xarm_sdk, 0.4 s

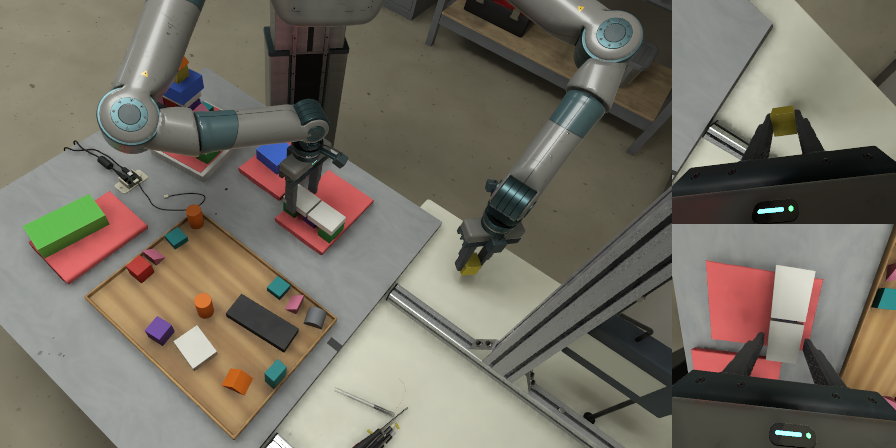R 392 -95 77, 0 -1 -100, 64 -77 1, 73. L 632 272 66, 1 0 -100, 5 100 0, 38. Base. Camera 1087 -263 1015, -53 21 -82, 21 97 11
right.set_servo_cartesian([391.8, -95.3, 77.5, 179.6, 0.2, 39.5])
right.set_gripper_position(483)
left.set_servo_cartesian([631.6, 272.1, 66.3, 179.8, 0.3, 177.2])
left.set_gripper_position(250)
base.move(0.0, 0.0, 0.0)

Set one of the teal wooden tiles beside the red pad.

right.set_servo_cartesian([397.2, -133.6, 124.4, 179.6, 0.2, 38.8])
left.set_servo_cartesian([631.6, 272.5, 66.3, 179.7, 0.3, 177.2])
left.set_gripper_position(0)
base.move(0.1, 0.0, 0.0)
